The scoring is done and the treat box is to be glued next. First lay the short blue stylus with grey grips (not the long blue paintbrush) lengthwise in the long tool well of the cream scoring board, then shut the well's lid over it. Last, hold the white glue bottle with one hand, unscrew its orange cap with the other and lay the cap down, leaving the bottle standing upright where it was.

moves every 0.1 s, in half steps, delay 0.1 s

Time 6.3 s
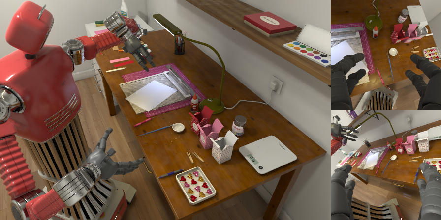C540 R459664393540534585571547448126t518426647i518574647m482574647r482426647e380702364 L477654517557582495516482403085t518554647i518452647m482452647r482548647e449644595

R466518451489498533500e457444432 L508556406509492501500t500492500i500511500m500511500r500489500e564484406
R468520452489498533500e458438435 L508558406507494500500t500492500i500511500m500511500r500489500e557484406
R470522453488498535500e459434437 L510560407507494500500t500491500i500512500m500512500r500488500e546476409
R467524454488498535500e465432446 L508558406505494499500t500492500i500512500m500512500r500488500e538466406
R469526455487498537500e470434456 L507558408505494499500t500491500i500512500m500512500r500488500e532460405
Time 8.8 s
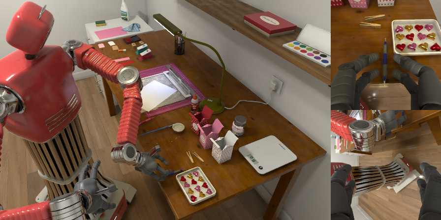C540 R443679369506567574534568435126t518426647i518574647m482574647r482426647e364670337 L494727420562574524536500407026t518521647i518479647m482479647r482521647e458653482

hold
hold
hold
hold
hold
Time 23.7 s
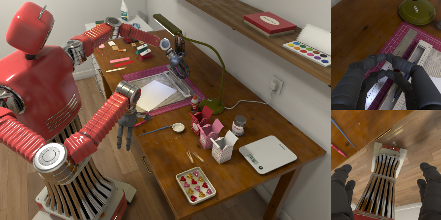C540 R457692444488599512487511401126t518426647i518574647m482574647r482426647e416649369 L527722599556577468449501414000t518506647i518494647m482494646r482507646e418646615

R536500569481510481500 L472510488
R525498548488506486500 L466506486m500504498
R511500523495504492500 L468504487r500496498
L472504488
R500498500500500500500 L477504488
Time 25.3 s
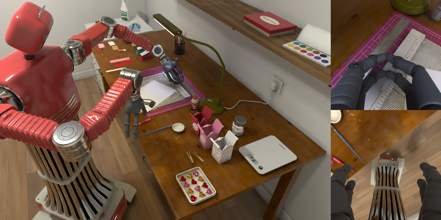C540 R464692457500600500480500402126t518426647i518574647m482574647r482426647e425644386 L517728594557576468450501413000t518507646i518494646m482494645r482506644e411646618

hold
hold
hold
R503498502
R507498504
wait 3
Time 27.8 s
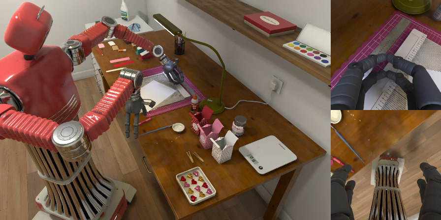C540 R464692457500600500480500402126t518426647i518574647m482574647r482426647e426644386 L518729594557576469451501413000t518508646i518494646m482494643r482507643e412647617

L478482494499500502500t500537502i500457501m500453504r500546504e465504507
L475452492498500499500t500532499i500464499m500452503r500549503
L480440490i500480498m500474498r500542498
L487450494499498497500m500493498r500512498
R500500500 L497474498i500498499m500501499r500499499
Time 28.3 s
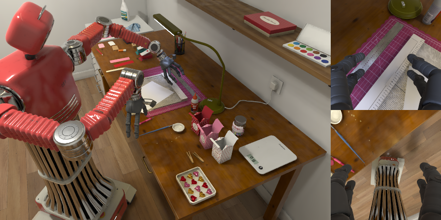C540 R465692457500600500480500402126t518426647i518574647m482574647r482426647e426644386 L513720592557576468451501413083t518550647i518451647m482446647r482556646e404647619

L500490500501500498500r500494501
Lt500499500m500502500r500495501
hold
hold
L499498497i500501500m500501500r500499500
L503498490499500497500
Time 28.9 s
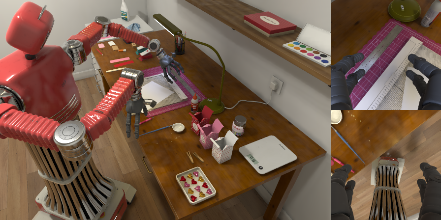C540 R465692457500600500480500402126t518426647i518574647m482574647r482426647e426644386 L513718592558575469451502413084t518550647i518450647m482449646r482551647e402646620

L508498479497502493500m500501500r500499500
L513498471496504491500
L517496461495504485500
L521494450494504482500
L520496440493504481500e524496496
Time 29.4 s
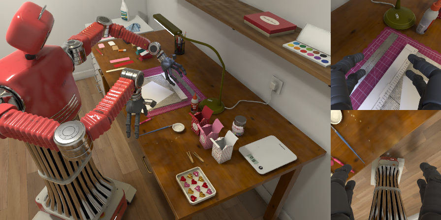C540 R465693457500600500480500402126t518426647i518574647m482574647r482426647e426644386 L517717585563569465449504414084t518550647i518450647m482450646r482550647e404646619

L521496435491504480500e526494495
L518496429490504478500e527496493
L515494429489502477500e527500493
L510492426489500477500e529502492
L505494426486498477500e532502489
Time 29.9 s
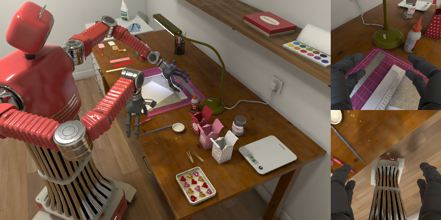C540 R465693457500600500480500402126t518426647i518574647m482574647r482426647e426644386 L523716566574552458447506415084t518550647i518450647m482450646r482550647e411645618

L500496430487496478500
L496494434485496479500
L490498443486492480500
L488498451487490483500
L484500457488488486500
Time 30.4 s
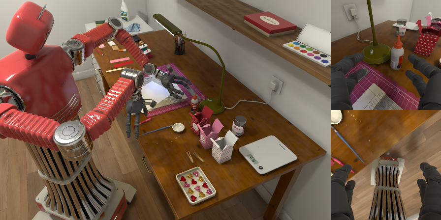C540 R465693457500600500480500402126t518426647i518574647m482574647r482426647e426644386 L522715549584532457453505412084t518550647i518450647m482450646r482550647e419647615

L480500464488486486500
L477502472491486488500
L479504480492486490500
L479504485494488491500
L478504489495488492500
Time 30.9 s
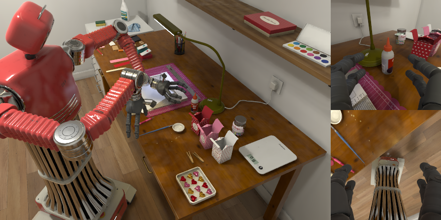C540 R465693457500600500480500402126t518426647i518574647m482574647r482426647e426644386 L518716542592519466465501406084t518550647i518450647m482450646r482550647e426650611

L481502493496490495500
L486502496497492498500
L489500498498494499500
L494500499
hold
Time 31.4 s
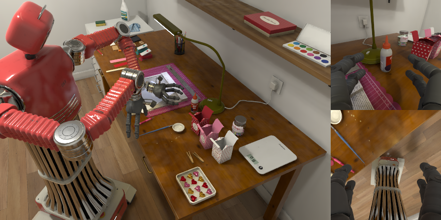C540 R465693457500600500480500402126t518426647i518574647m482574647r482426647e426644386 L514717540595515472472500404084t518550647i518450647m482450646r482550647e429652610

hold
hold
L514510497499500497500t500497500i500503500m500504500r500497500
L531524491t500494500i500507500m500507500r500494500e530524478
L550534484t500491500i500510500m500510500r500491500
L561536481t500491500i500511500m500511500r500489500
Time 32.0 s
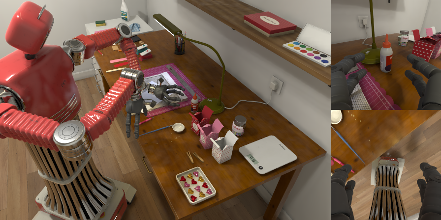C540 R465693457500600500481500402126t518426647i518574647m482574647r482426647e426644386 L517720539595514472472500404078t518547647i518453647m482453646r482547647e432654607

L561526481t500493500i500511500m500511500r500488500
L555516482t500494500i500511500m500512500r500488500
L543508487t500493500i500512500m500512500r500489500
L530502493t500491500i500505500m500505500r500495500
L516498496t500490500i500505500m500505500r500494500
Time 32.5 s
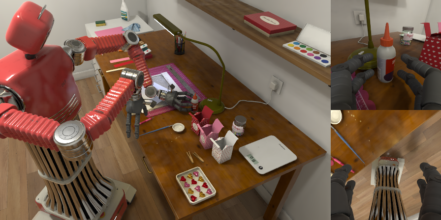C540 R465693457500600500480500402126t518426647i518574647m482574647r482426647e426644386 L532727535595514472472500404049t518535647i518470647m482470647r482531647e442660599

Lt500494500i500504500
Lt500497499i500505499m500505499r500495499
Lt500487496i500520494m500519494r500480494
Lt500478491i500531487m500531487r500469487
Lt500479492m500529488
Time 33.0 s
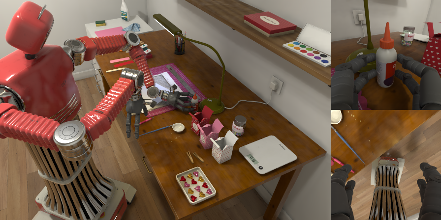C540 R465693457500600500480500402126t518426647i518574647m482574647r482426647e426644386 L534727534595514472472500404034t518525646i518476646m482476646r482525647e443661598

Lt500481493i500527489m500527490r500472489
Lr500473489
Lm500527489
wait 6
Rt500503500i500497500m500497500r500503500 L495488497t500484494i500524491m500523491r500476491
Rt500507500i500493500m500493500r500507500 L491478495t500486496i500521493m500521493r500479493
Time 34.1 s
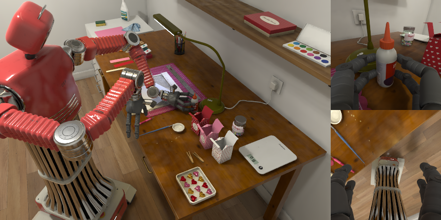C540 R465693457500600500480500402126t518426647i518574647m482574647r482426647e426644386 L534727534595514472472500404032t518524646i518476646m482476646r482524646e443661598

Rt500509500i500491500m500491500r500509500 L485464486500502500500t500487496i500519493m500519493r500481493
Rt500510500i500490500m500490500r500510500 L476456478500506500500t500488496i500518494m500518494r500482494
Rt500509500i500490500m500490500r500510500 L464458466500510500500t500489497i500517495m500517495r500483495
Rt500507500i500490500m500490500r500510500 L454464456500516500500i500516495m500516495
Rt500505500i500489500m500489500r500511500 L441476443500520500500r500484495
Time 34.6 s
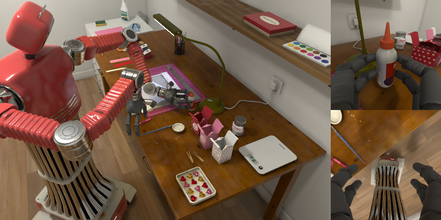C540 R465693457500600500480500402101t518441647i518559647m482559647r482441647e426644386 L528718528593515467467500406033t518525646i518476646m482476646r482525646e440657601

Rt500505500i500489500m500489500r500511500 L432486435500524500500t500490497i500515495m500515495e497492505
Rt500506499i500489498m500489498r500511498 L426494429500528500500i500514496m500514496r500485496
Rt500507500i500489494m500489494r500511494 L421496422500532500500t500491497
Rt500508499i500489489m500489489r500511489 L418500419502532501500
Rt500509497i500490487m500490487r500510487 L420498421502530501500i500513496m500513496
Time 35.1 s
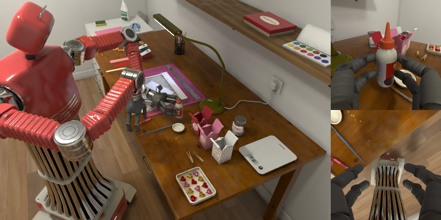C540 R465693457500600500480500402073t518451647i518540643m482540643r482460643e426644386 L509716509583516446445500416033t518525646i518476646m482476646r482525647e439656602

Rt500509493i500491490m500491490r500509490 L420498421500530500500
R499498502t500509490i500491494m500491494r500509494 L420498421500532500500t500489497i500515495m500515495r500484495
R500500504t500509488i500490498m500490498r500510498 L420500421501532503500e522510479
R501506510t500509491i500494499m500494499r500506499 L424502425501530503500e527508474
R502512520t500508495i500496500m500496500r500504500 L429508428500526500500
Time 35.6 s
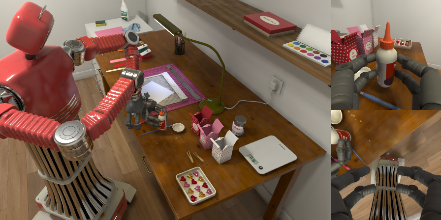C540 R465693458500600500480500402042t518467634i518525631m482525631r482475631e426644386 L488717487565517426425500434033t518525646i518476646m482476646r482525647e442659599

R504518528t500507498i500498500m500498500r500502500 L439518439500522500500
R504522535t500506500 L454526456500516500500
R505526538t500505500 L468532471502510501500
R505526538 L483532485
R505526538501500498500 L489526491
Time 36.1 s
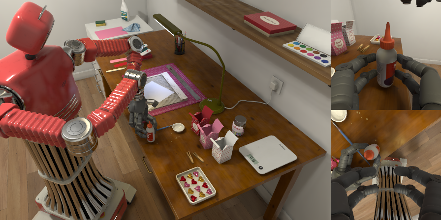C540 R467699466499600500481500402029t518477631i518522631m482522631r482478631e428647393 L475724474553518417416500446033t518525646i518476646m482476646r482525647e449665591

R504524535 L495516497
R505522531 L498506499
R503514523 L499502502
R501508514 L499500502
R500502507
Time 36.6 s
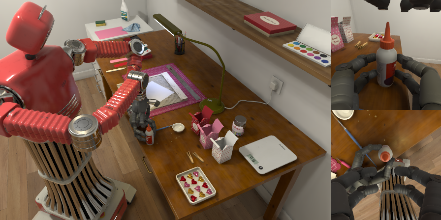C540 R468705473500600500480500402028t518478631i518522631m482522631r482478631e430650401 L475727474553518417416500446033t518525646i518476646m482476646r482525647e450668589

hold
hold
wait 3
R497496498
R495496497
hold
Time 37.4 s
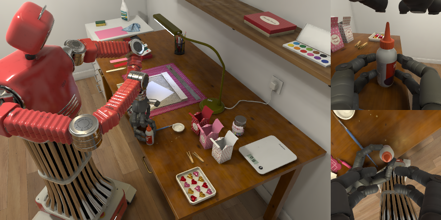C540 R468705474500600500481500402028t518478631i518522631m482522631r482478631e430651401 L475727474553518417416500446033t518525646i518476646m482476646r482525647e450668589

hold
R499498502
hold
R503504499
R505510499
R508520498
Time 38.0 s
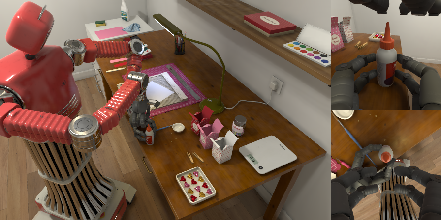C540 R468706474500600500481500402028t518478631i518522631m482522631r482478631e430651401 L475727474553518417416500446033t518525646i518476646m482476646r482525647e450668589

R511526497e499506502
R511528497
R508524498
R503522499
R501514498
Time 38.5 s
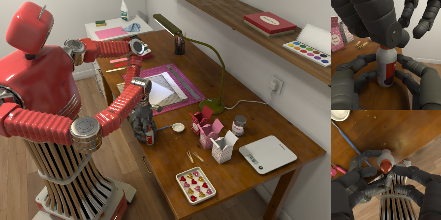C540 R471713473500600500481500402028t518478631i518522631m482522631r482478631e430653402 L475727474553518417416500446033t519525646i518476646m482476646r482525647e450668589

R500506500
hold
R497498501
hold
Ri500499500m500499500r500501500
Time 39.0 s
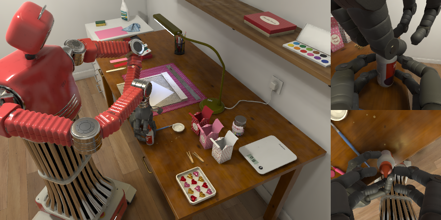C540 R471715473500600500481500402028t518478631i518522631m482522631r482478631e429655402 L475727474553518417416500446033t519525646i518476646m482476646r482525647e450668589

Rt500504500i500495500m500495500r500505500
R500498500497500501500
Rt500504500i500495500m500495500r500505500
Rt500503500i500495500m500495500r500505500
Rt500503500i500495500m500495500r500505500
Rt500503500i500500499m500495500r500505500
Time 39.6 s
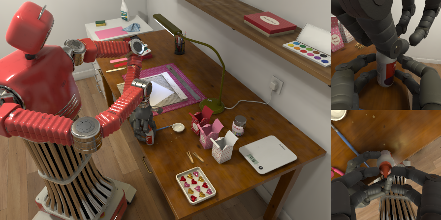C540 R471715473500600499481499402018t518483631i518516631m482516631r482484631e430655403 L475727474553518417416500446033t519525646i518476646m482476646r482525647e450668589

Rt500499500m500495500r500505500
Ri500500499m500495500r500505500 Lt500490497i500514496
Rm500495500r500505500
Rm500495500r500505500
Rt500504499i500496499m500496498r500504498
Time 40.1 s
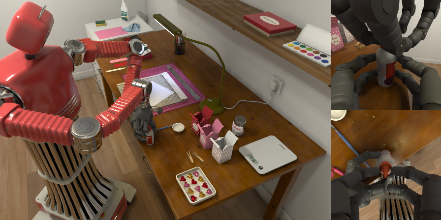C540 R471715473500600499481499402019t518482631i518517630m482509631r482491631e430655403 L475727474553518417416500446033t519525646i518476646m482476646r482525647e450668589

Rt500513494i500485492m500487491r500513491
Rt500518489i500476484m500478482r500522482
Rt500520487i500471480m500476480r500524480
Rt500521486i500470479m500475480r500525480
hold
Lt500488496i500518494m500518493r500480493
R498506499i500470478 Lt500478492i500531487m500532486r500467485
R498516499 Lt500469485i500542477m500542476r500456475
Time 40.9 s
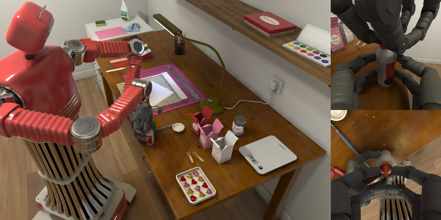C540 R471715473500600499481499402016t518484632i518517631m482505629r482495629e430654403 L475727474553518417416500446033t519525646i518476646m482477646r482525646e450668589

R498524499 Li500542477m500542476
R498534499
R498540499 Li500543477
R498544496t500520488i500469481
R499546495500494504500
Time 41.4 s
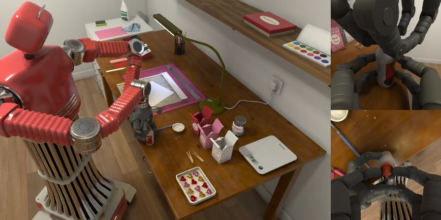C540 R471716473503600499480500402018t518485628i518520628m482505629r482495629e429655403 L475727474553518417416500446031t519524646i518476646m482477646r482523646e450668588

R497546493500488507500
R496544491499478509500t500519491i500468484
R497542489499468509500
R497542486498460508500
R498542487498456508500
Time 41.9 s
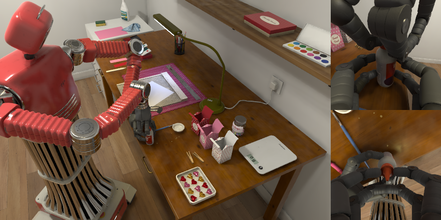C540 R471717473503600500498500400019t518485626i518520627m482505629r482495629e429656402 L474727474553518417416500446031t519524646i518476646m482477646r482523646e450668588

R499542486498452508500e498512496
R499542486499450509500e498512496
R502542485499450509500e498514499
R502542485498450508500
R503542488496454507500
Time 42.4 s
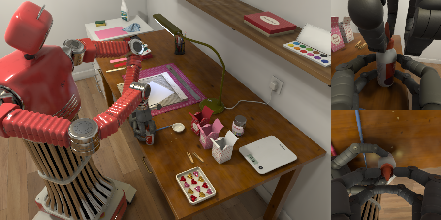C540 R471717471503600501539499408019t518485626i518520626m482505629r482495629e429654400 L474727474553518417416500446031t519524646i518476646m482477646r482523646e450668588

R503542488498460508500
R502542489498474508500
hold
hold
R501546494495500509500
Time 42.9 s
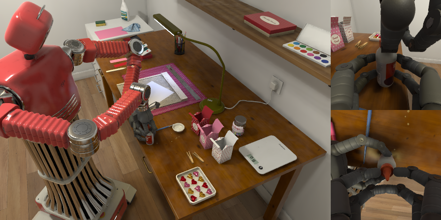C540 R472717470503600502560499420019t518485626i518520626m482505629r482495629e429654399 L474727474553518417416500446031t519524646i518476646m482477646r482523646e450668589

R501550494495498509500
R502550492495482509500
R503548490496466507500t500519494i500469487
R505548489495460509500
R505548489495460509500
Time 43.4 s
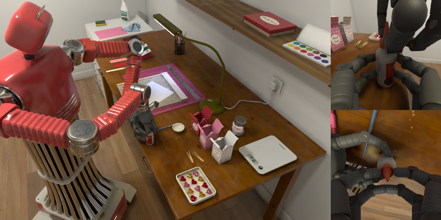C540 R472717470504600502572499431019t518485625i518520625m482505629r482495629e429654398 L474727474553518417416500446031t519524646i518476646m482477646r482523646e450668589

R503548490495474509500
R502548492
hold
hold
L504500500500500500500
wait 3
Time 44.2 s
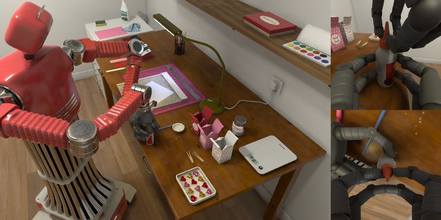C540 R473717469503600502582499442019t518485625i518520625m482505629r482495629e429654398 L474727474554518417416500446031t519524646i518476646m482477646r482523646e450668588

R501528494493494507500 Lt499473488i501540479m501540478r501460479
R502508492493488507500 Lt499476490i501536483m501536482r501464483
R504498493493480507500 Lt500479492i501533486m501533485r501468486
R503494495494474506500t500517493i500472486m500479484r500521484 Lt500480492i501530487m501530486r501470487
R503496495498464503500t500515493i500475487m500482488r500518487 Lt500481493i501529488m501529487r501471488
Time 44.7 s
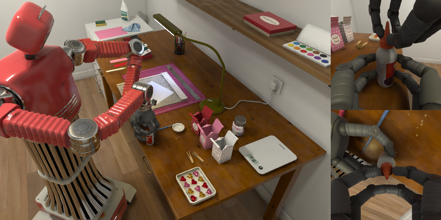C540 R473715468501600500588499452017t518485630i518518631m482505629r482495629e429653398 L475727474553518417416500446032t518524646i518477646m482477646r482524646e450668589

R505500496499454502500t500515491i500475485m500481487r500519487 Lt500482494i501527489m501527488r501473489
R508500495499442502500t500516489i500474483m500481486r500520486 Li501526490m501527489r501473490
R511500497497428501500e502492508 Li501526490m501526489r501473490
R512500500497412501500t500517488i500473482m500479485r500521484e503490511 Li501525490m501526489r501473490
R513500501499402502500e503496514 Lt500483494i501525491m501525490r501474490
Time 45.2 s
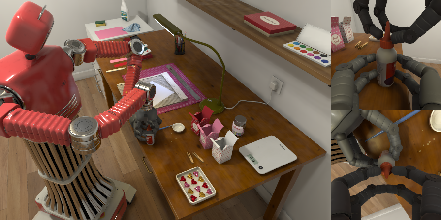C540 R476715468500600500600500501016t518485631i518518631m482505629r482495629e429652400 L475727474553518417416500446032t519525646i518477646m482477646r482524646e450668589

R514500504499394502500t500518487i500471480m500478483r500522483e503496514 Li501524491m501524490r501474490
R514500508500392500500e504496516 Li501524491m501524490r501475490
R512500512500390500500t501519486i500470479m500477482r500523481e502496515 Li501524491m501524490r501475490
R509500512500390500500e502498515 Li501524491m501524490r501475490
R504502516500388500500t500520485i500469478m500476480r500524480e503498518
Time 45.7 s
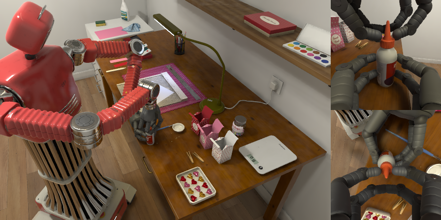C540 R479715469500600500556500583017t519485631i518518631m482505629r482495629e430650404 L475727474553518417416500446032t519525646i518477646m482477646r482524646e450668589

R500502519500388500500e503500518
R497502520500390500500e502500515 Li501524491m501525490r501474490
R496502518500390500500e504500516
R492502516500392500500e503500514
R490502517500390500500e500500507
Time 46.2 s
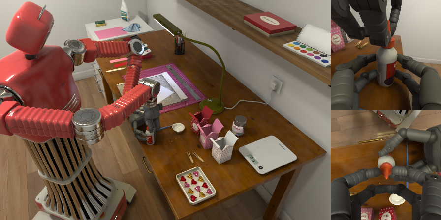C540 R480714474500600500460500592017t517485631i518518631m482505629r482495629e431649408 L475727474553518417416500446032t519525646i518477646m482477646r482524646e450668589

R486502515500390500500e499500502
R483500513500390500500
R480500509500390500500
R480502506500390500500
R480502502502392501500e499498490
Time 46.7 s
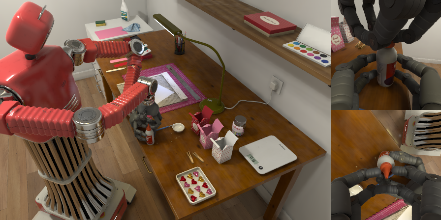C540 R476714476500600499401500516017t517485631i518518631m482505629r482495629e431649409 L475727474553518417416500446032t519525646i518477646m482477646r482524646e450668589

R479500499501394503500e498494487
R482500496500402500500e498498485
R484500495500416500500e498500487 L500500500
R489496495501434503500
R490492497501452503500
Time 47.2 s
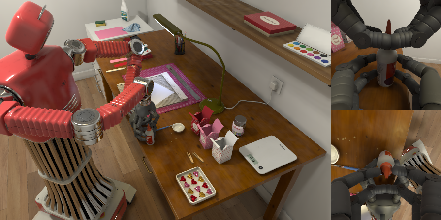C540 R473714475500600499424500435017t517485631i518518632m482505629r482495629e431648406 L475727474553518417416501446032t519525646i518477646m482477646r482524646e450668589

R494490499502474501500 Lt499482494i501524491m501525490r501474490
R496488500t502521485i499469477 Li501524491m501525490r501474490
Ri499469477 Li501524491m501525490r501474490
R497494501i498469477 Li501524491m501525490r501474490
Ri498469477
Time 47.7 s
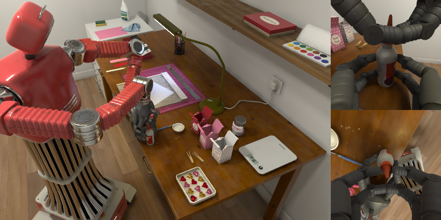C540 R472713475500600500436500423017t520485631i518518632m482505629r482495629e431647405 L475727474553518417416500446032t518525646i518477646m482477646r482524646e450668589

Rt498520486i499469477 Li501524491m501525490r501474490
Ri499469477 Lt500483494i501524491m501525490r501474490
R500488500 Li501524491m501525490r501474490
R500478500t501520485i499469477 Li501524491m501525490r501474490
R503462499500502500500i499469477 L501494503
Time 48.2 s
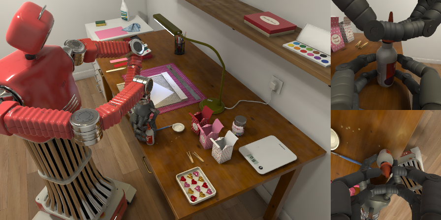C540 R472711475500600500436500424017t516485631i518518632m482505629r482495629e431647405 L475727474553518417416500446032t518525646i518477646m482477646r482524646e450668589

R508454495500506500500i499469477 L505488508
R521458489498514499500i498469477 L512478514
R532472482498522499500i498469477 L520470524498496499500
R541490478500530500500i498469477 L535466538498490499500
R545508476500536500500i498469477e500500507 L550468549500484500500
